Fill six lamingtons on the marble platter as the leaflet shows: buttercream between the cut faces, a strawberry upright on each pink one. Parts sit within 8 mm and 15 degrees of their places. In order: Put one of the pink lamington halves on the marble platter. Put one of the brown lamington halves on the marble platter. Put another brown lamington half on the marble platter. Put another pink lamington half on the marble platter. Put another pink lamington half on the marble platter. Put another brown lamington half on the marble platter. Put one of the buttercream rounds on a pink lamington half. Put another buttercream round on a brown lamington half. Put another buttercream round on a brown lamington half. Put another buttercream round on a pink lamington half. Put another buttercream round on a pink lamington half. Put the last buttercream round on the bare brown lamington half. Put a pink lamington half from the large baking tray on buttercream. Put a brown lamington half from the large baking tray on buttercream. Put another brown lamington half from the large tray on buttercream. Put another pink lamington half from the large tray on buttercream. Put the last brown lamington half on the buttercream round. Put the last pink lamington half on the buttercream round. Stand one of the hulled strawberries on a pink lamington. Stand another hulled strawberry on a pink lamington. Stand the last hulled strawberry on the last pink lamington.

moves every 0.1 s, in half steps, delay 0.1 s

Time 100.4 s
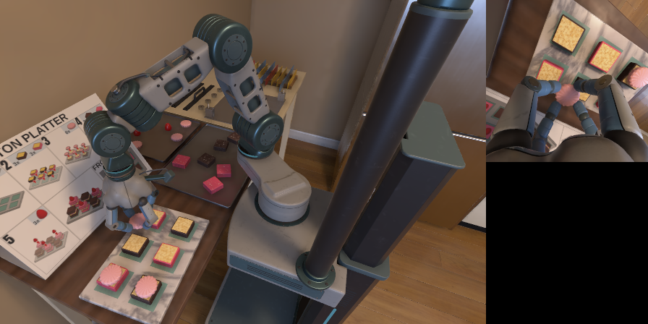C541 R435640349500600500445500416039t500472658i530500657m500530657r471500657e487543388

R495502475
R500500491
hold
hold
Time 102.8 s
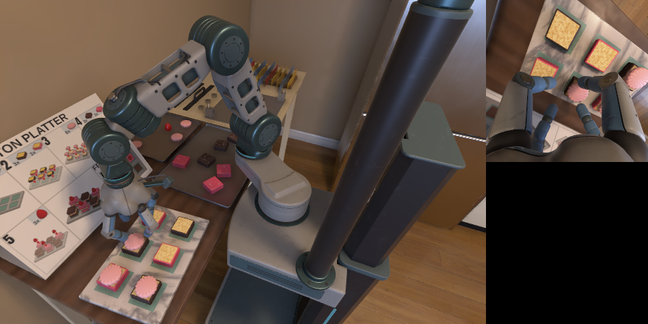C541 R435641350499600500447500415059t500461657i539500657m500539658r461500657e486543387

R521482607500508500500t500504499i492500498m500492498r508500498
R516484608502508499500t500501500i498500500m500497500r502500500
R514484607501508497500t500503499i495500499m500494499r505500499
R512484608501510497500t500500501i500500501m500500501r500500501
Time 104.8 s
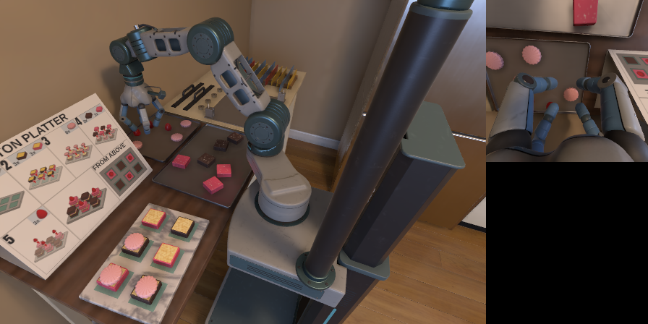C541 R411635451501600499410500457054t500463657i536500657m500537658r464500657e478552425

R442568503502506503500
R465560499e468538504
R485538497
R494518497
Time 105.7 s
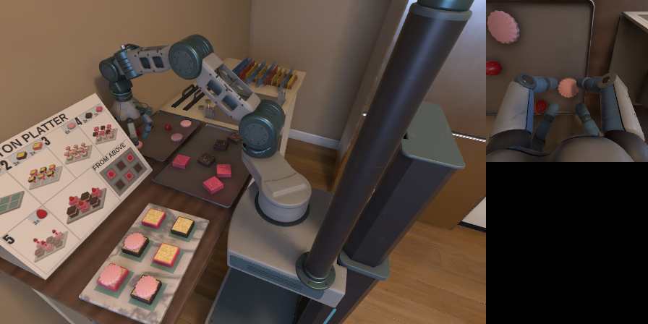C541 R400649452500600500408500460054t500463657i536500657m500537658r464500657e465564427

R501532497
R499532498t500505500i495500500m500495500r504500500
R500522500
R500510500t500505500m500495500r504500500
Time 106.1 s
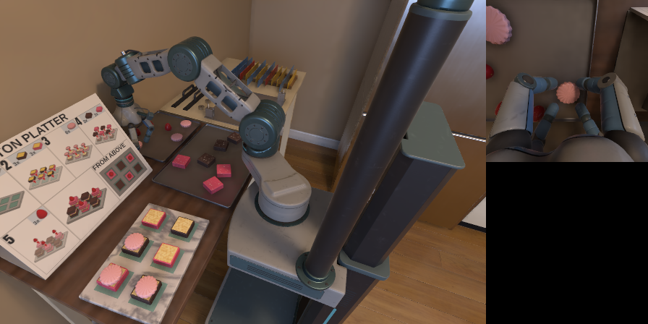C541 R400655452500600500408500460053t500464657i536500657m500536658r464500657e464566428

Rt500505500i495500500m500495500r504500500
Rt500505500i495500500m500495500r504500500
Rt500501500m500499500r504500500
Rt500502499i498500499m500497499r501500500
R500502500t500505498i493500497m500492497r506500498
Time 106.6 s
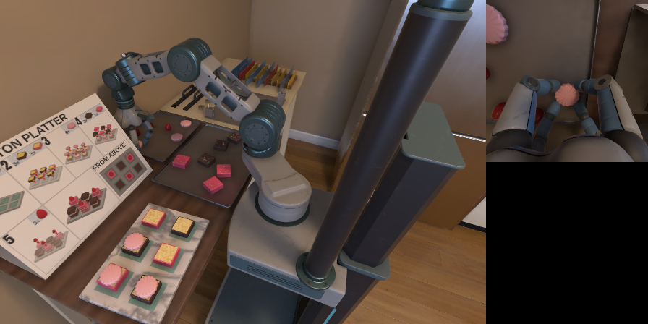C541 R400656452500600500408500460042t500470658i530500658m500531658r469500658e464566428

Rt500507497i490500496m500489496r509500496
hold
R500494500
R500484500r508500497
R510470501
R529460502499498498500
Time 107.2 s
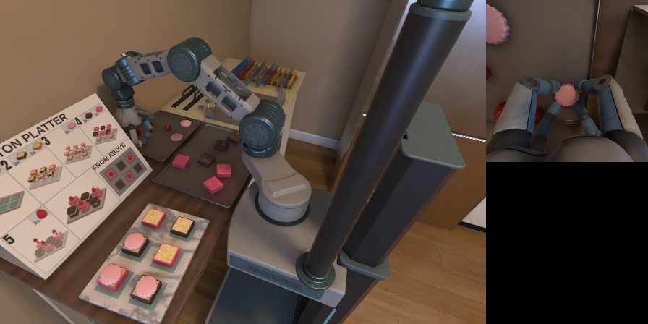C541 R400655452500600500408500460040t500471657i530500657m500530657r470500657e464565428

R557458500499494498500
R585464492500490500500
R600472479500486500500
R602476466499484498500
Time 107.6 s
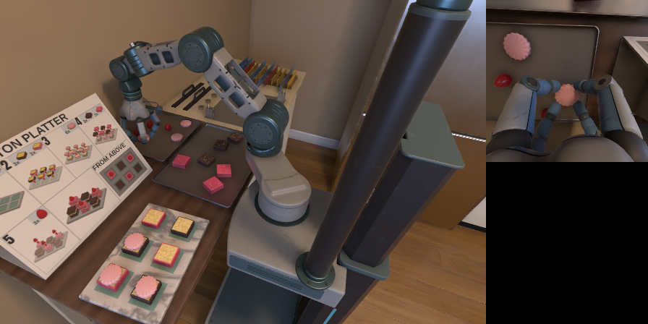C541 R411647451500600500410500456040t500471657i530500657m500530657r470500657e475557427

R595480449499482498500
R588484435499480498500
R578486422499478498500
R566488413499478498500
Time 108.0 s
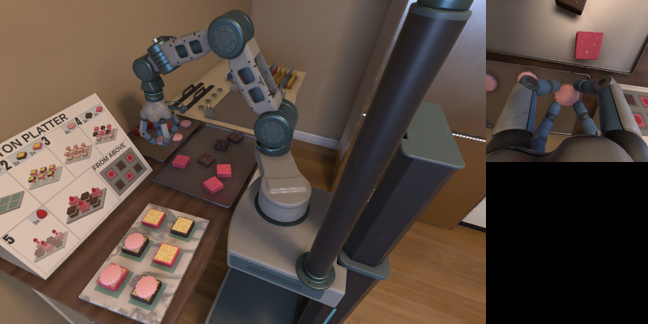C541 R432643441499600500416500445040t500471657i530500657m500530657r470500657e493546421

R557490404498480497500
R549492399498482497500
R541494397499482498500
R533494395499482498500
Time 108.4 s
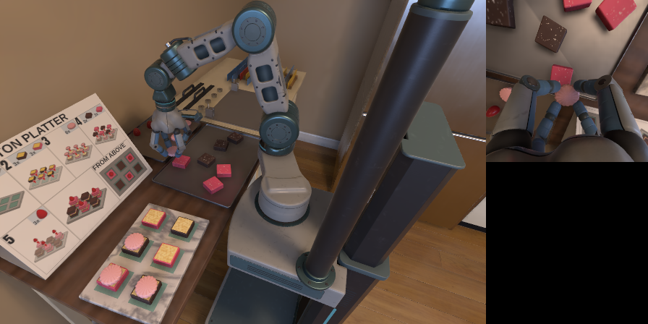C541 R444641422500600500425500434040t500471657i530500657m500530657r470500657e506540414

R528496390499484498500
R523496389499486498500
R521498390499488498500
R517498390497488499500
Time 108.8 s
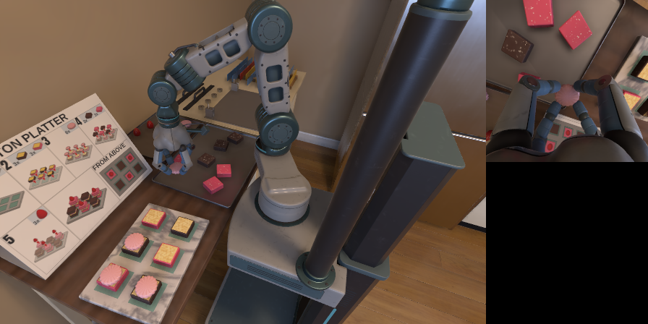C541 R451640400500600501433501425040t500471657i530500657m500530657r470500657e512538409

R514500389497488499500e489504476
R511500388499490498500
R509500389499490498500
R502502389497490499500
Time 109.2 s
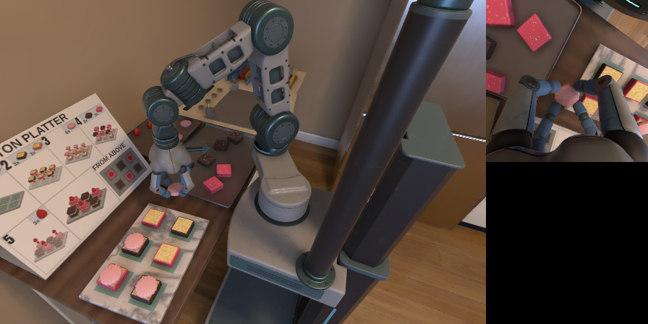C541 R454640377500600501439501420040t500471657i530500657m500530657r470500657e509538404

R502502389497492499500
R505502390498494501500
R501504392500494500500
R497506396500494500500
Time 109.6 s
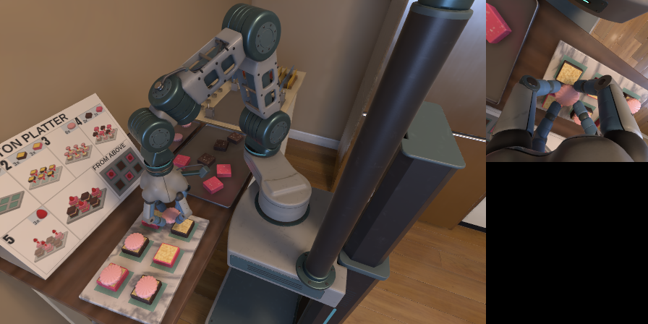C541 R455640353501600500444501417040t500471657i530500657m500530657r470500657e501539395

R497504417
R500502447
R502500474
R500500491497498499500
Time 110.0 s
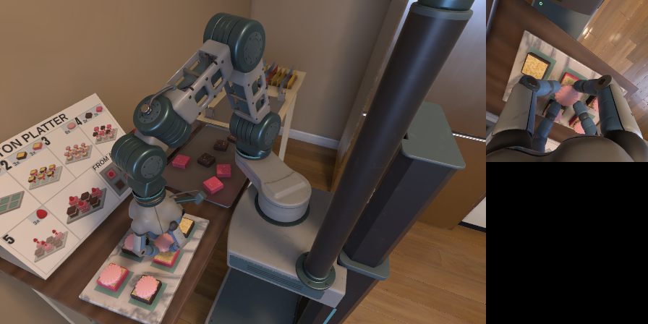C541 R455641336501600501446501416040t500471657i530500657m500530657r470500657e494541385

hold
R498500501498500501500
hold
hold
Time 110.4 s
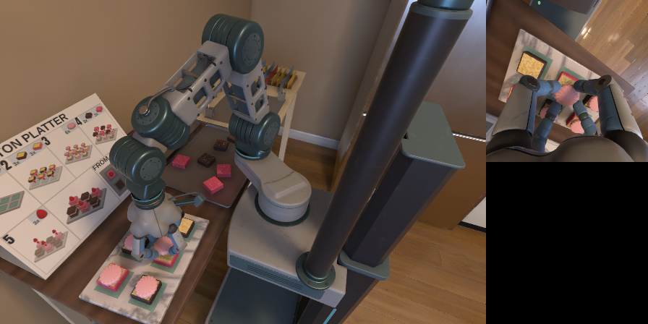C541 R455641335501600500447500415040t500471657i530500657m500530657r470500657e493541385

R503514501
R504526503
R503534501e498514488
R500534500t500503499i493500497m500493497r506500498
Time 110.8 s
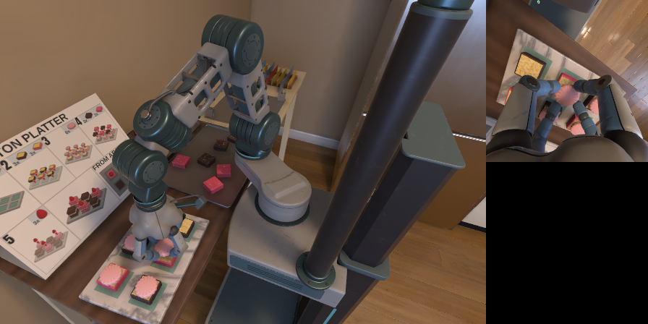C541 R455644335501600500447500415040t500471657i530500657m500530657r470500657e493542384

R501524502t500501499i498500499m500498499r502500499
R500510500t500499500i501500500m500501500r499500500
Rt500497500i503500500m500503500r497500500
Rt500495500i505500500m500505500r495500500
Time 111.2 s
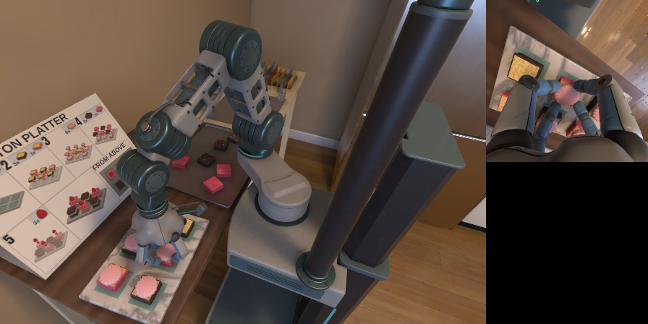C541 R455649335501600500447500415042t500470657i530500657m500531657r469500657e492544382

Rt500491500i508500500m500509500r491500500
Rt500493500m500507500r494500500
Ri504500500m500504500
R500496500
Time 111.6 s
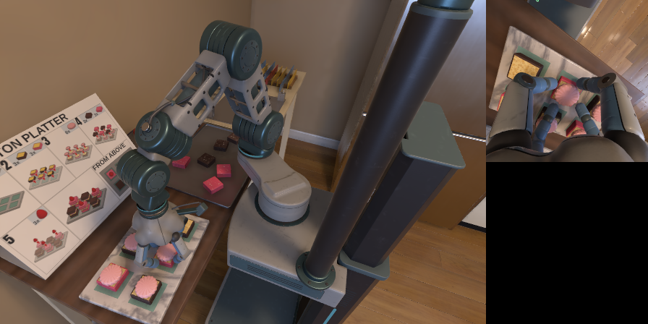C541 R455649335500600500447500415057t500462657i537500657m500538658r462500657e492544382

R500484500
R500472512
R495466532501502502500
R491470562501504502500
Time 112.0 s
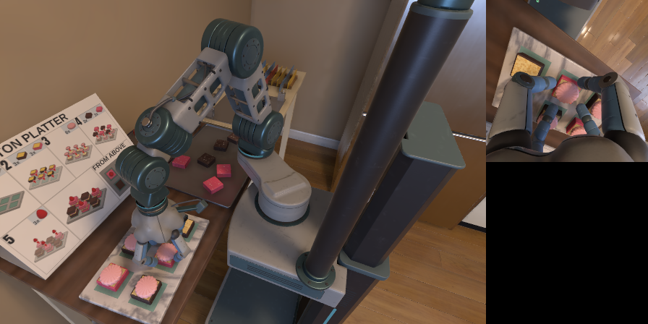C541 R455646335500600500447500415059t500461657i539500657m500539658r461500657e494543384

R487480587500508500500
R485492605500510500500t500501500i497500499m500497499r502500500
R483498613502512499500t500504499i493500498m500492498r507500499
R484500612502514499500t500501500i498500500m500497499r501500500
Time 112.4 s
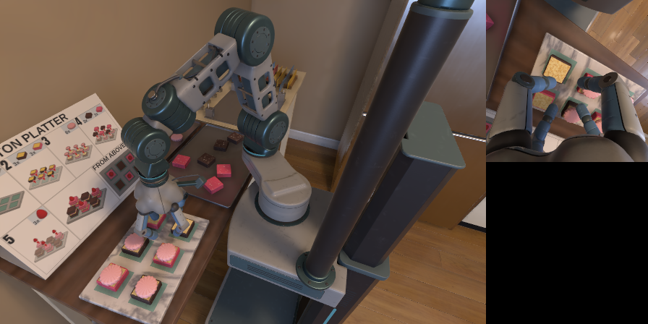C541 R453641352500600499443499418059t500461657i538500657m500539657r461500657e500540394

R483502610502516499500t500503500i495500499m500494499r505500499
R483502610500516500500t500499501i501500501m500500501r500500501
R483504610500516500500t500503499i495500499m500495499r506500499
R483504610503518501500t500500501i503500501m500504501r497500501
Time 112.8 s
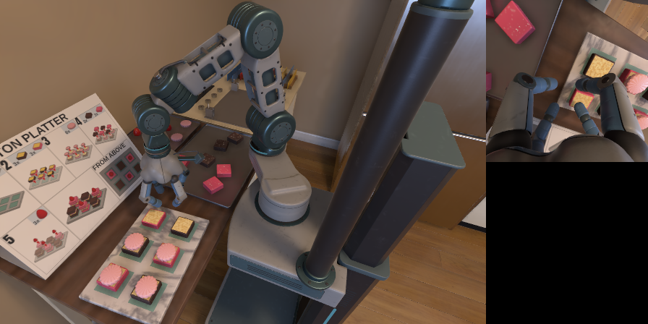C541 R449642376500600500434500425050t500464657i534500656m500533656r466500657e505539402

R483504610503518501500
R483504610500518500500t500499501r496500501
R483506610500518500500
R483508610503518501500
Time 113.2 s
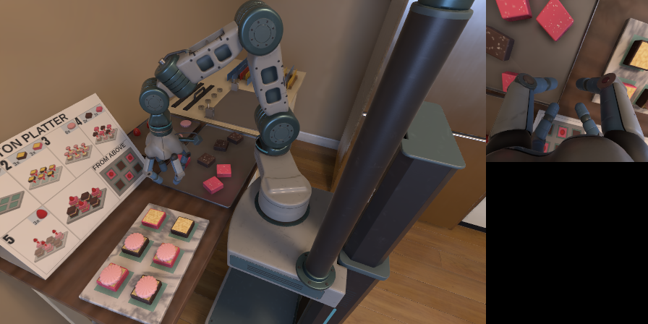C541 R446643399500600499425500434053t500464658i536500657m500536657r464500657e506539408

R483508610503518501500
R483508610501518502500e487520535
R482508611501518502500
R483508610503516501500
